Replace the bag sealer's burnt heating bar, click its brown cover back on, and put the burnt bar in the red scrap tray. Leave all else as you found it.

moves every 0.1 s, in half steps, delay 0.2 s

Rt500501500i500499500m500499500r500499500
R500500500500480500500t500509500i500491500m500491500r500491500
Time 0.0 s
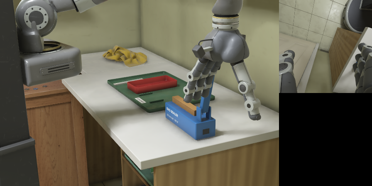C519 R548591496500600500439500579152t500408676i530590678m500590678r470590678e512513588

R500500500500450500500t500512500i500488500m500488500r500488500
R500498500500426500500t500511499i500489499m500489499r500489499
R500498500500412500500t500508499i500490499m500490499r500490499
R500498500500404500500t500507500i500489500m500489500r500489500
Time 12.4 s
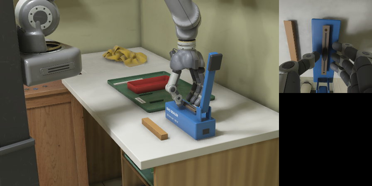C519 R537627598500600500592500539028t500474676i530525678m500525678r470524678e482475602

Rt500505500i500495500m500495500r500496500
Rt500505500i500495500m500495500r500496500
Rt500505500i500495500m500495500r500496500
Rt500499500i500495500m500495500r500496500
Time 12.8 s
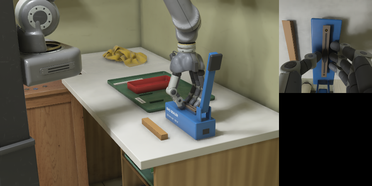C519 R537627598500600500592500539016t500479676i530519678m500518678r470520678e483475602

Rt500499500i500499500m500499500r500496500
Rr500496501
Ri500501500r500496501
Rt500504499i500498500m500497499r500500499
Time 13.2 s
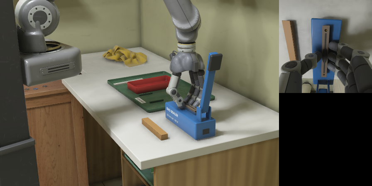C519 R537627598500600500592500539015t500478676i530516678m500516679r470516678e483475601

R500498500t500509497i500495499m500495498r500497498
R501486502t500514494i500492497m500492497r500495496
R499472505500498500500t500515494i500492497m500492497r500493497
R493470523500490500500m500492497
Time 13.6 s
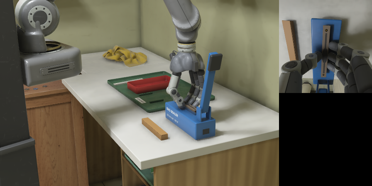C519 R537626598500600500592500539012t500480676i530515678m500515678r470515678e482475601

R488478542500480500500r500492498
R485490560500470500500
R483502573500466500500
R481506577500464500500
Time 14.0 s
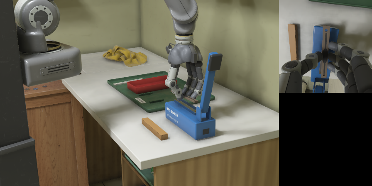C519 R535621607500600500585500552011t500481675i530515678m500515678r470515678e477471604

R481506577500464500500
R481504577500464500500
R480504575500464500500
R481506574500464500500
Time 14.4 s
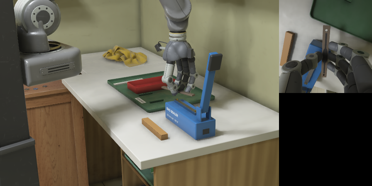C519 R530622624500600500568500573011t500481675i530515678m500515678r470515678e475472610

R482506576501464502500
R481504577501464502500
R481504577502464499500
R480504575502464499500
